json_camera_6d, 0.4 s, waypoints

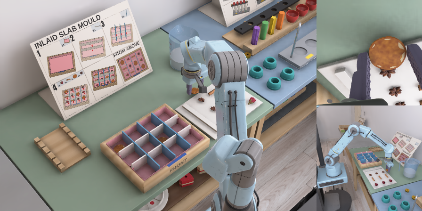R 121 -56 1739, 0 70 71, 81 -42 41, 43. Base. Camera 2014, 0 -70 -71
{"arm": {"position": [0.121, -0.056, 1.739], "rotation": [-0.587, -0.580, 0.565, 0.809, -0.417, 0.413], "gripper": 0.043}, "base": [0.000, 0.000, 0.000]}

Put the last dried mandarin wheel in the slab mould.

{"arm": {"position": [0.115, -0.064, 1.669], "rotation": [-0.479, -0.625, 0.616, 0.878, -0.338, 0.339], "gripper": 0.037}, "base": [0.000, 0.000, 0.000]}
